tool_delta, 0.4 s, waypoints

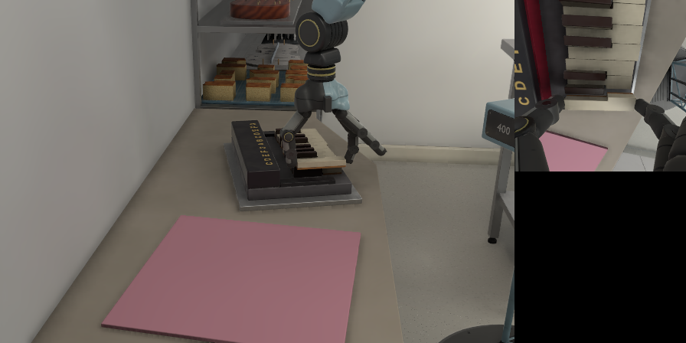R 138 516 1319, 3 100 0, 99 -3 14, 106, tips 0 -66 176, 30 126 156, 0 63 179, -30 127 155. Base. Camera 610, 0 39 92, 100 0 0

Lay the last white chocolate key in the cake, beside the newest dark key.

R500499525500500500485t500503500i500500500m500493501 B500500500
